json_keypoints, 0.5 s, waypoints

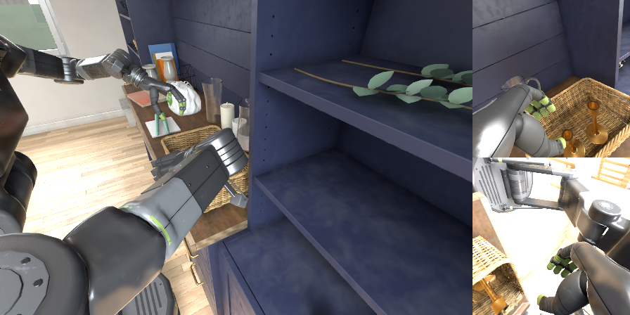R 376 -144 231, 26 87 -41, -92 10 -39, 44, tips 15 17 124, 21 76 126, 4 76 125, -12 77 122, -27 79 109. L 435 130 259, 9 -39 -91, -95 24 -20, 47, tips 15 -16 124, 21 -78 126, 4 -77 125, -12 -78 122, -27 -80 109. Camera 283 -618 584, 38 72 -57, 88 -48 -2
{"right": {"points": [343.8, -248.8, 279.5, 404.8, -146.9, 243.2, 346.3, -140.8, 218.2], "thumb": [15.2, 17.2, 124.4], "index": [20.9, 75.8, 125.5], "middle": [4.1, 76.3, 125.2], "ring": [-12.4, 76.9, 121.7], "little": [-27.4, 78.9, 109.0]}, "left": {"points": [423.8, 177.5, 368.2, 403.2, 138.2, 251.9, 466.4, 122.1, 265.2], "thumb": [15.2, -16.0, 124.4], "index": [20.9, -77.6, 125.7], "middle": [3.7, -77.4, 125.0], "ring": [-12.3, -78.1, 121.8], "little": [-27.5, -80.1, 108.8]}}

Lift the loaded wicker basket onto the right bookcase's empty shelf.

{"right": {"points": [300.9, -227.5, 273.9, 389.2, -152.3, 229.5, 342.7, -113.1, 249.6], "thumb": [15.3, 17.0, 124.4], "index": [20.9, 75.2, 125.3], "middle": [4.1, 76.0, 125.3], "ring": [-12.4, 77.2, 121.7]}, "left": {"points": [392.0, 188.9, 333.4, 384.3, 151.1, 215.0, 444.7, 132.3, 235.8], "thumb": [15.7, -15.3, 124.3], "index": [20.9, -77.7, 125.7], "middle": [3.7, -77.2, 124.9], "ring": [-12.3, -77.7, 121.8], "little": [-27.4, -80.7, 109.2]}}
